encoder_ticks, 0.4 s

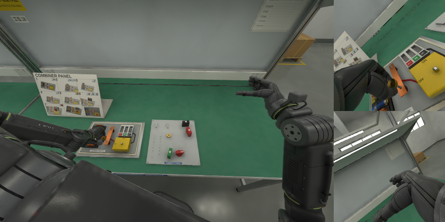R joints 23 24 -10 130 32 -60 85, 539 -107 1281, 42 87 -26, 91 -41 9, 81, tips 13 -10 103, 18 89 104, 3 90 105, -11 90 102, -24 88 86. L joints -1 102 -66 121 -18 -37 132, 280 475 936, 0 0 -100, -91 -41 0, 11, tips 13 -23 104, 12 -56 105, 6 -38 53, -9 -36 47, -18 -35 43. Torso joints 882. Base. Camera 124 30 1547, 59 23 -77, 37 -93 0
2305,2323,1932,3525,2410,1362,3010,81,13,-10,103,18,89,104,3,90,105,-11,90,102,-24,88,86,2032,3205,1297,3422,1840,1622,3555,11,13,-23,104,12,-56,105,6,-38,53,-9,-36,47,-18,-35,43,882,0,0,2048

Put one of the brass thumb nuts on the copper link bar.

2305,2322,1932,3525,2410,1362,3010,81,13,-10,103,18,89,104,3,90,105,-11,90,102,-24,88,86,2038,3199,1292,3418,1848,1621,3544,0,14,-35,101,14,-44,102,6,-38,53,-9,-35,48,-18,-35,42,882,0,0,2048
